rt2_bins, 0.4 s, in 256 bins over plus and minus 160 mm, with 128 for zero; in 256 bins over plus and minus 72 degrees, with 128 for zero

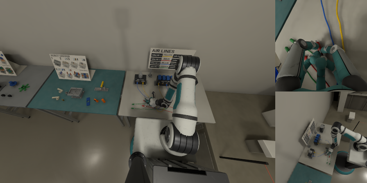R 439 132 16, 32 65 -69, -31 -62 -72, 27, tips 0 -23 145, 10 -1 144, -10 -14 110, 13 -19 86, -10 -1 145. Base. Camera 11 193 940, 51 4 -86, 9 -100 0

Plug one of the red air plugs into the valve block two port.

0 139 105 161 128 130 110 209 128 128 128 128 128 128 128 128 128 128 128 128 128 128 128 128 128 128
